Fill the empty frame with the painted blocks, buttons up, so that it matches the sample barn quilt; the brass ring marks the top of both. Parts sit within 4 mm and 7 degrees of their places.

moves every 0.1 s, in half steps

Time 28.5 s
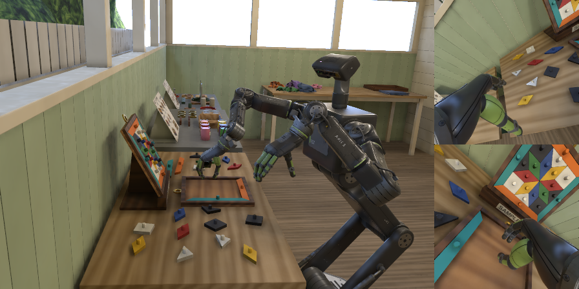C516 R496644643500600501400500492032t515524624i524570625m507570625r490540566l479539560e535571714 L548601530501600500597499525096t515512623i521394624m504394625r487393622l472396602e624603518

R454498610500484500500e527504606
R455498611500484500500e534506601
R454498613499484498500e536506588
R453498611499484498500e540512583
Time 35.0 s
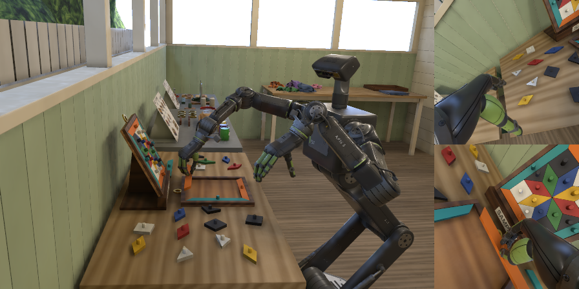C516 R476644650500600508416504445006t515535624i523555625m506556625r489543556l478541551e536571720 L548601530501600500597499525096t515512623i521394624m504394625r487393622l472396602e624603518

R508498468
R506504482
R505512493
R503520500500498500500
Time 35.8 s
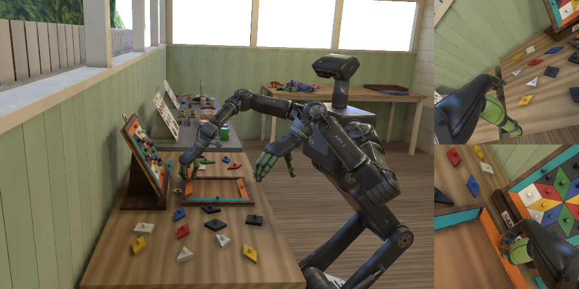C516 R477649644500600508417504444006t515535624i523555625m506556625r489543556l478541551e535573716 L548601530500600500597500525096t515512623i521394624m504394625r487393622l472396602e624603518

R502498503
hold
Rt499509497m499493497
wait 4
R501498504
hold
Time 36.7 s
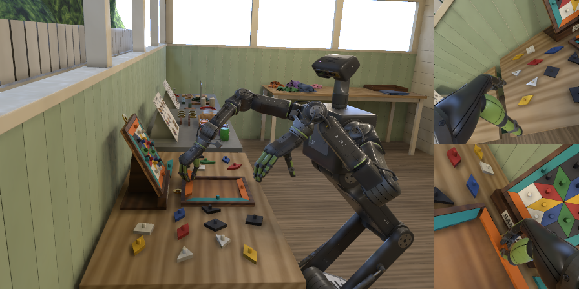C516 R477649645500600508417504444006t515535624i523555625m506556625r489543556l478541551e535573716 L548601530501600500597500525096t515512623i521394624m504394625r487393622l472396602e624603518

hold
hold
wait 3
R504498502501498502500
R506500501502496503500
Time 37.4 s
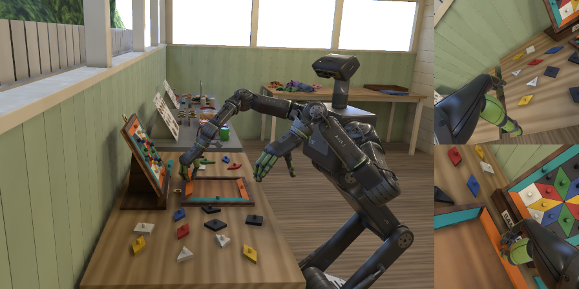C516 R477649645500600508417504444006t515535624i523555625m506556625r489543556l478541551e535573716 L548601530501600500597499525096t515512623i521394624m504394625r487393622l472396602e624603518

R504500502502494503500
R504500502502496503500
R503502500
R502506499
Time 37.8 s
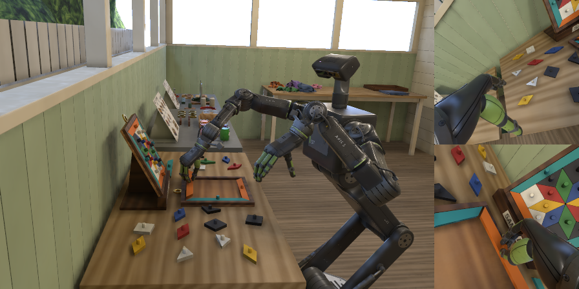C516 R477650644497599510419504442006t515535624i523555625m506556625r489543556l478541551e535573716 L548601530500600500597500525096t515512623i521394624m504394625r487393622l472396602e624603518

R499510498
R499510498
R498510494
R497508492
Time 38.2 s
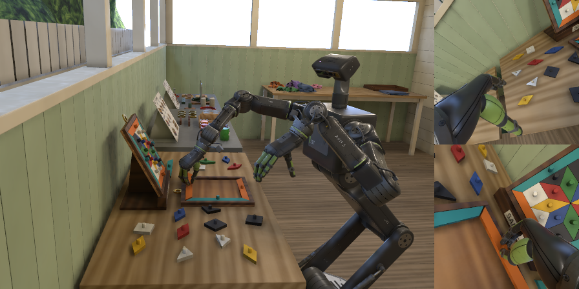C516 R476652644498599510419504442006t515535624i523555625m506556625r489543556l478541551e534575715 L548601530501600500597500525096t515512623i521394624m504394625r487393622l472396602e624603518

R499508496496498501500
R501508502493498501500
R501508507490500500500
R501508504489500499500
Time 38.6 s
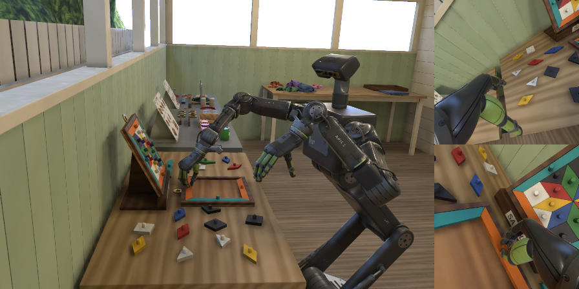C516 R476655643497600504419500441006t515535624i523555625m506556625r489543556l478541551e534577716 L548601530500600500597500525096t515512623i521394624m504394625r487393622l472396602e624603518

R501508504492500499500
R502508503494500499500
R501504502
hold
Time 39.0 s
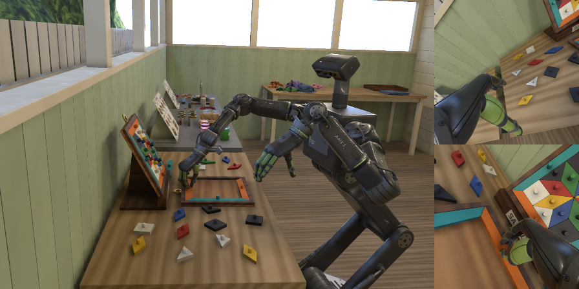C516 R476656643498600501419499441006t515534624i523554625m506555625r489543556l478541551e534579717 L548601530500600500597500525096t515512623i521394624m504394625r487393622l472396602e624603518

Rt498509498
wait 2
Rt500505499i500499500m500497499
R502502503t501500500i500501500m500501500
Rt500498500i500502500m500502500e500496497
Rt500496500i500504500m500504500
Rt500494499i500508500m500508500r500499502l500499502
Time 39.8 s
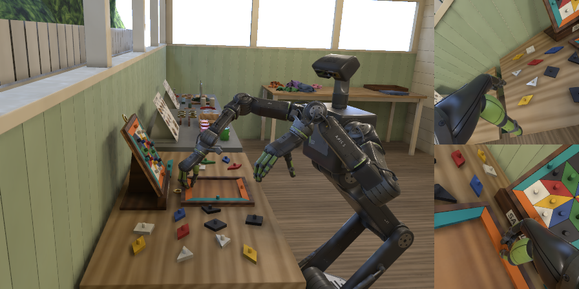C516 R476656643498600501419499441010t514532625i523556625m506558625r489543556l478541551e534579717 L548601530500600500597500525096t515512623i521394624m504394625r487393622l472396602e624603518

Rt500494499i500508500m500508500r501496503l500499504
Rt501494499m501505500r500499505l500499503
Rt501500500i501504501r500499503l501499505
Ri501503501r500501505l501499504
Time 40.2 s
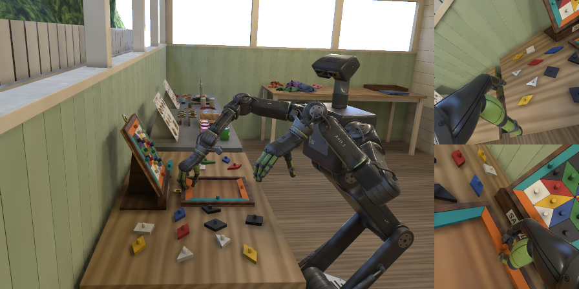C516 R476656643498600501419499441023t515526624i523563625m506565625r490541560l478540555e534579717 L548601530500600500597500525096t515512623i521394624m504394625r487393622l472396602e624603518

Rt500503501i501503501l501499504
hold
Rr500500502
hold
R501488502t500495500i500509501m500505500r500499501
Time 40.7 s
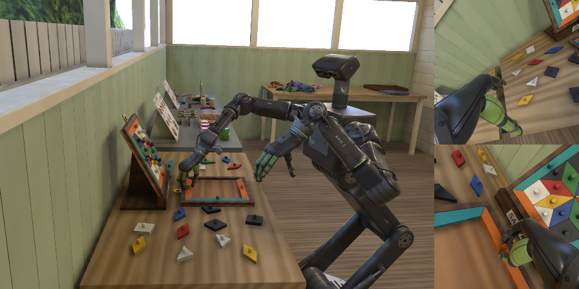C516 R476656643498600501419499441021t515529625i524564625m507565625r490541565l479539559e534579717 L548601530500600500597500525096t515512623i521394624m504394625r487393622l472396602e624603518

R501466502i500510501r500499501
R500452510500502500500i500505500
R499450528500506500500i500499499
R498458552498510501500e513474536
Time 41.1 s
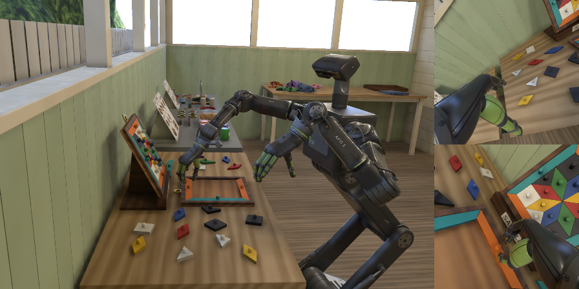C516 R476648645498600501418499443032t515524625i524572626m507570625r490540566l479539559e536575720 L548601530500600500597499525096t515512623i521394624m504394625r487393622l472396602e624603518

R495468575497514500500i500498500
R490482594499518498500
R484492606500522497500
R475498611499524498500e525500554
